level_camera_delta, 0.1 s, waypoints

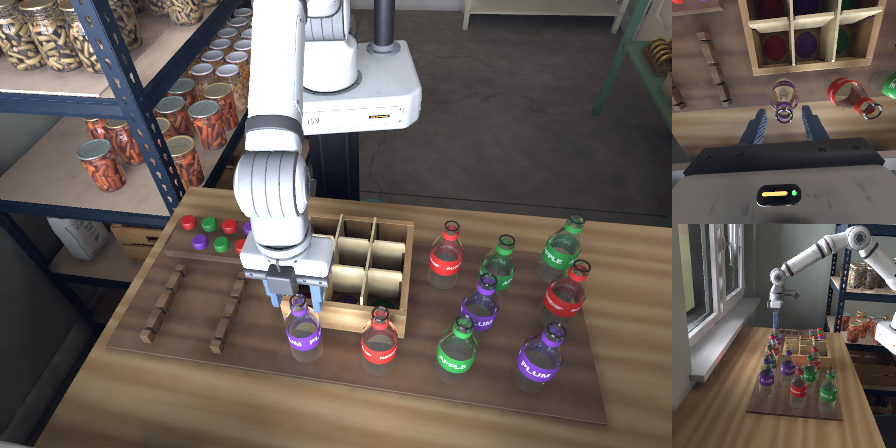R -86 540 361, 0 100 0, 98 0 -18, 50. Camera 702, -4 73 69, 100 5 0

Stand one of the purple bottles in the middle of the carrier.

R500509500500500500500
